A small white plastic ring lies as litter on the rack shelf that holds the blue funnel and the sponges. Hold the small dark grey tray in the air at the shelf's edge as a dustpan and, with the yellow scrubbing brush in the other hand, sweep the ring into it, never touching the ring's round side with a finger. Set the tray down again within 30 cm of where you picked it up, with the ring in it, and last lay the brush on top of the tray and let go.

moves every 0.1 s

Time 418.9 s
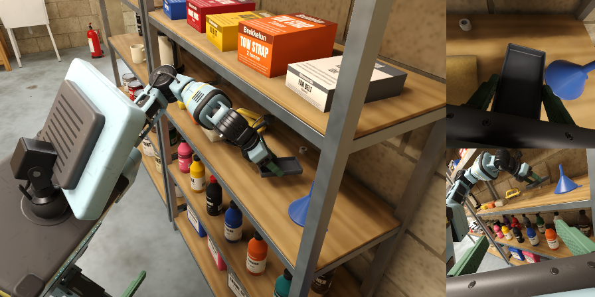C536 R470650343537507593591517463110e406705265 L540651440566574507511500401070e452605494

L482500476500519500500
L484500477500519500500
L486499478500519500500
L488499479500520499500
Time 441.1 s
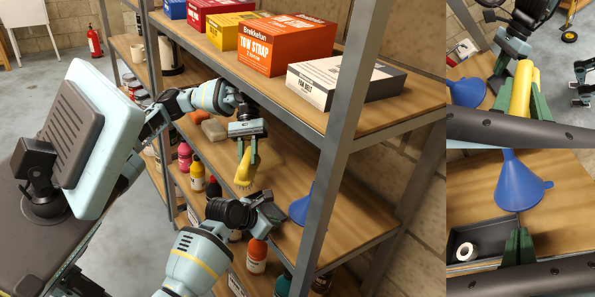C536 R536667402569561540550500413002e456655318 L516640429496560420410533529026e452630505

hold
L499499500
R500500500500500500520
hold
hold
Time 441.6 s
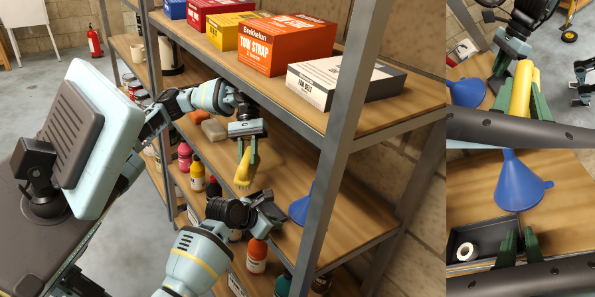C536 R536667402568561540550500413015e456655318 L516640429496561420410533529026e452630505

hold
R499499499 L501500499
R494490496 L506501491
R489480492 L512502480
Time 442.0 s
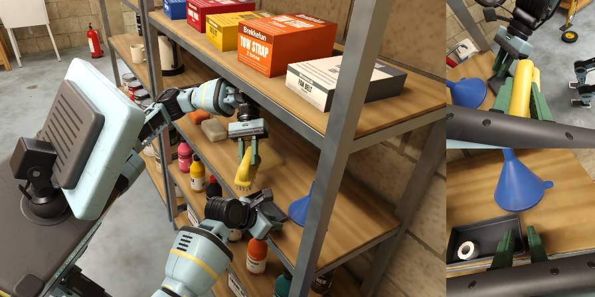C536 R536667401568561540550500413022e456654317 L516640429497560420410533529026e453629504

R484472483 L518502469
R482470474499500500500 L523503463499500501500e526488478
R483477464 L525503460
R487486457 L524504462
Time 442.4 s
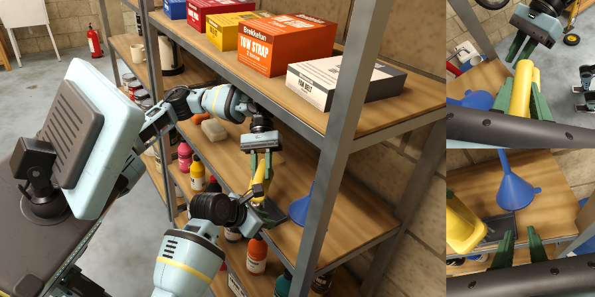C536 R528654391569561539550499413022e456651306 L526641413495560420410532529026e463623494

R489491453 L519503469
R489492454 L513502478
R491494463 L506500489
R494496474
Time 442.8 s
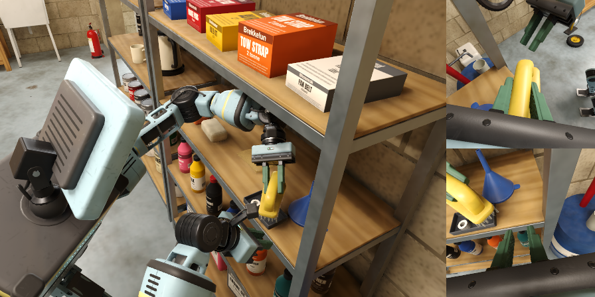C536 R523651372569561539550499413022e452652289 L532643402496560420410532529026e469620487

R497498487
R499500496
L501500500
hold
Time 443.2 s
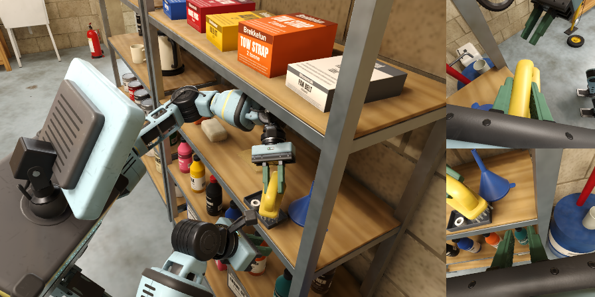C536 R522650368569561539550499413022e451652286 L532642403496560420410532529026e469620487

R500500500 L500501500
L500508502
L501515503
L501519503
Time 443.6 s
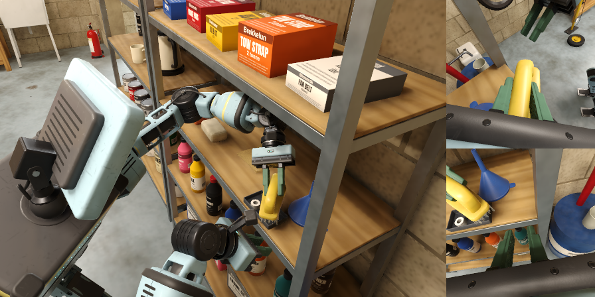C536 R522650368569561539550499413022e451652286 L532646403496560420410532529026e469621487

L500518502
L500514501
L500510501
L500506500
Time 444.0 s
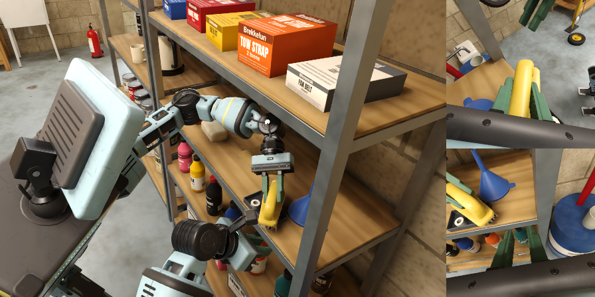C536 R522650368569561539550499413022e451652286 L532652404496560420410532529026e469624488

L500502500
hold
hold
L500501500501500500524
hold
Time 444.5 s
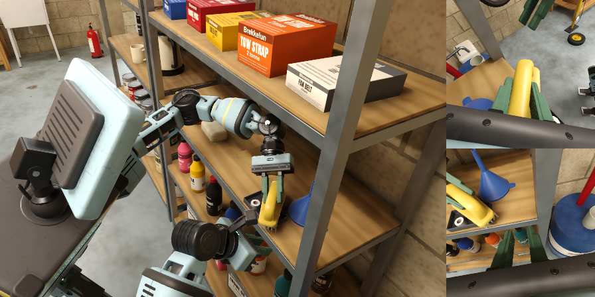C536 R522650368569561539550499413022e451652286 L532653404496560420410532529027e469624488

L500500500500500499500
L500500500
L500496505
L501490514
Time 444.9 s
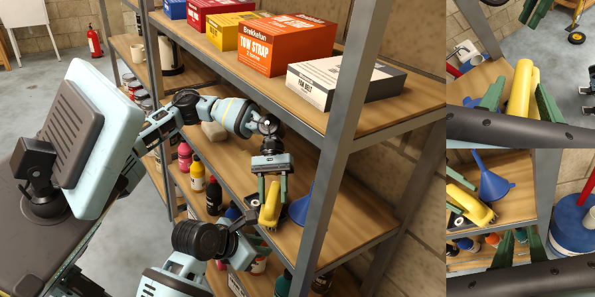C536 R522650368569561539550499413022e451652286 L532652404496560420410533529050e469624489

L501482525
L501476534
L501475539
L501480543501500500500
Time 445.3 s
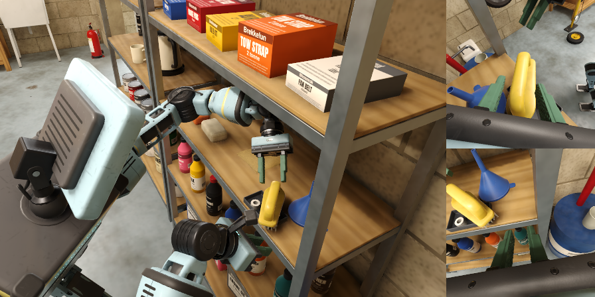C536 R522650368569561539550499413022e451652286 L533644416497560420410533529050e465623492

L501486539
L501491531
L501496519
L501498508
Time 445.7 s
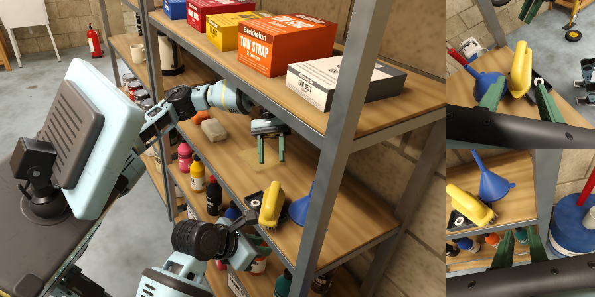C536 R522650368569561539550499413022e451652286 L533639431497561421410533529050e463623494

hold
hold
hold
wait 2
L501501499
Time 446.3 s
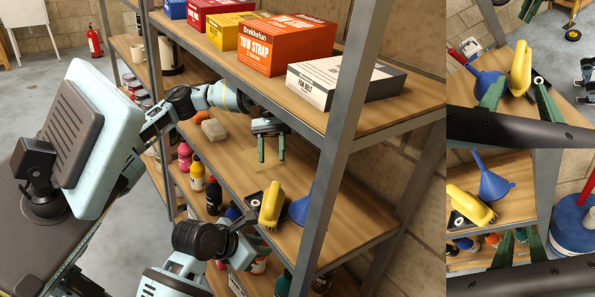C536 R522650368569561539550499413022e451652286 L534639432496561421410533529050e463622494

hold
hold
hold
hold
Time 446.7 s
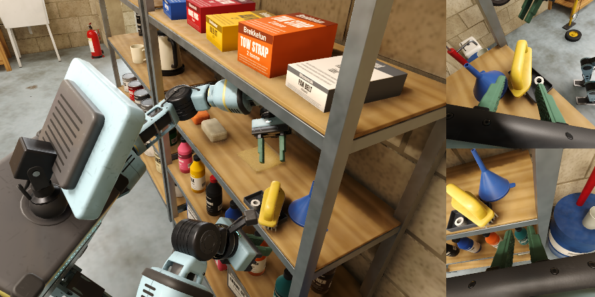C536 R522650368569561539550499413022e451652286 L534639432496561421410533529050e463622494

hold
hold
hold
hold
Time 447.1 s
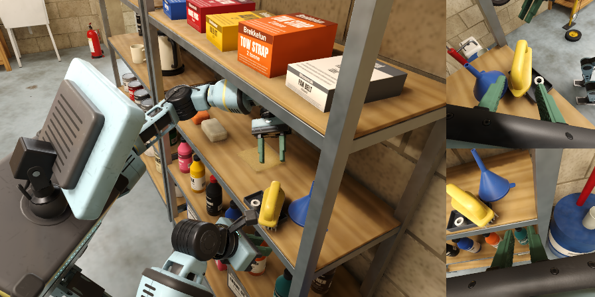C536 R522650368569561539550499413022e451652286 L534639432496561421410533529050e463622494

done
